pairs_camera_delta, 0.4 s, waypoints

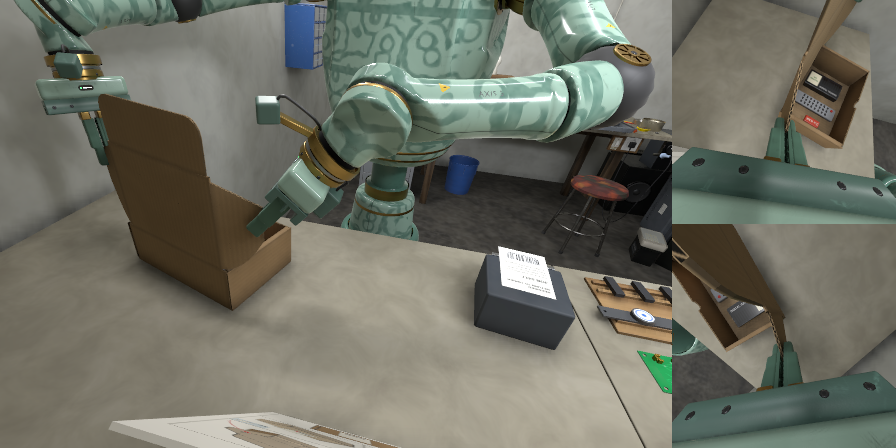R -383 -112 559, 8 92 39, -73 31 -60, 2. L -101 0 443, -69 55 47, 18 -50 85, 2. Base. Camera 414, 6 -85 -53

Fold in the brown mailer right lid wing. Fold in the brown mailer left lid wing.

R: position x=+14 y=-5 z=+9 rotation rx=-2.1 ry=+14.5 rz=+9.6 grip=-2 | L: position x=+2 y=-10 z=+20 rotation rx=+0.7 ry=-14.3 rz=-8.0 grip=-2 | base forward=+0 left=+0 turn_left=+0.0
